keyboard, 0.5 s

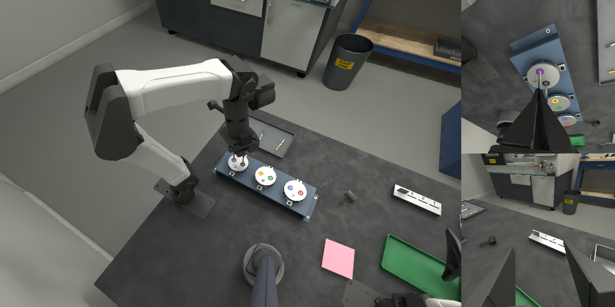R 542 506 125, -5 27 96, 99 -14 9, 75. L 11 519 363, 10 97 -24, 91 1 41, 4. Camera 633, 0 83 56, 100 0 0

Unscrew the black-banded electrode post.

L> d1 i1 q60 x4
